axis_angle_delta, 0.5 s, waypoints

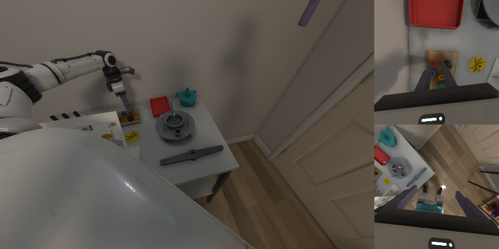R 439 -31 1335, 0 0 -100, 0 -100 0, 128. L 391 633 903, 0 -1 -100, -44 -90 1, 32. Base. Head 35 48. Camera 135 45 1364, 55 38 -74, 57 -82 0

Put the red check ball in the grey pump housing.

right position: 0.0 0.0 0.0
left position: 0.3 0.8 -0.9; rotation: 0.81 -0.58 -0.06 0.6
base: 0.0 0.0 0.0
head: -0.1 0.0
